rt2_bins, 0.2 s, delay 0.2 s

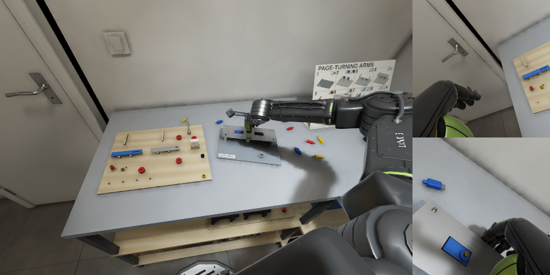R 528 -423 43, -4 -4 -100, 86 -51 -2, 75, tips 16 2 125, 21 91 125, 4 92 125, -12 92 122, -28 89 109. L 378 272 375, 0 0 -100, -100 0 0, 96, tips 15 12 123, 21 -106 124, 4 -106 125, -13 -107 122, -28 -104 102. Base. Head -23 46. Camera 96 -32 576, 64 -27 -72, -39 -92 0

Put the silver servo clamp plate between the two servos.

0 128 128 128 128 128 128 37 128 122 128 128 133 128 128 133 128 128 132 128 128 131 127 128 128 128 128 128 128 0 128 128 128 128 128 128 128 128 128 128 128 128 128 128 128 128 128 128 128 128
